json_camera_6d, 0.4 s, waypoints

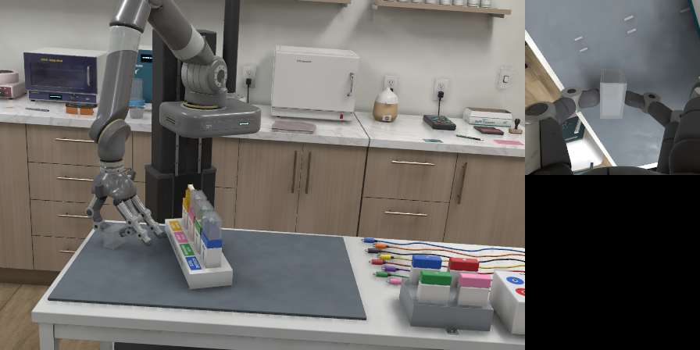R -393 156 1604, -2 96 29, 92 13 -36, 30, tips 0 -29 158, 30 121 160, 0 25 160, -30 123 158. Base. Camera 697, 6 -95 -30
{"arm": {"position": [-0.393, 0.156, 1.604], "rotation": [0.386, -0.258, 0.886, 0.922, 0.130, -0.364], "gripper": 0.030, "thumb": [0.000, -0.029, 0.158], "index": [0.030, 0.121, 0.160], "middle": [0.000, 0.025, 0.160], "ring": [-0.030, 0.123, 0.158]}, "base": [0.000, 0.000, 0.000]}

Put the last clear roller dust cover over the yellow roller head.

{"arm": {"position": [-0.393, 0.156, 1.604], "rotation": [0.386, -0.258, 0.886, 0.922, 0.130, -0.364], "gripper": 0.013, "thumb": [0.000, -0.026, 0.156], "index": [0.030, 0.117, 0.163], "middle": [0.000, 0.018, 0.157], "ring": [-0.030, 0.117, 0.163]}, "base": [0.000, 0.000, 0.000]}
